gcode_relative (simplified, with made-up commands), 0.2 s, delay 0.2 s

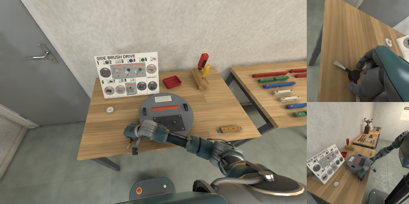R 380 78 801, 1 1 -100, 52 86 1, 25, tips 15 19 124, 15 74 126, 7 44 74, -10 40 64, -22 39 59. Base. Camera 125 -13 1492, 58 -8 -81, -14 -99 0

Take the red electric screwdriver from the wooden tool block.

G91 G1 X-0.4 Y-7.2 Z37.5 A0.0 B0.0 C0.0 S24.9
